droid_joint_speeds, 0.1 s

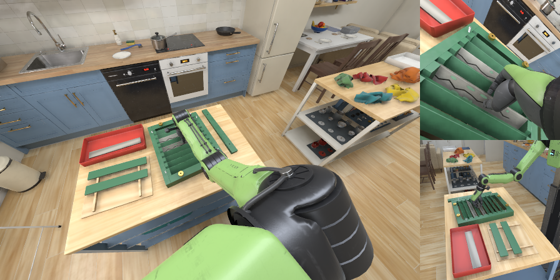R joints 36 5 62 -77 6, 630 -208 42, -26 1 -97, 95 -15 -26, 6, tips 15 31 125, 16 61 125, 6 43 74, -10 40 66. Torso joints 806. Base. Head -35 52. Camera 112 -43 704, 51 -35 -79, -57 -82 0

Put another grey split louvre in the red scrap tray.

[-0.04, -0.01, 0.03, 0.01, 0.00, 0.94, 0.000, 0.000, 0.000, 0.000, 0.000, 0.000, 0.000, 0.000, 0.000, 0.000, 0.000, 0.000, 0.000, 0.000, 0.000, 0.00, 0.00, 0.00]
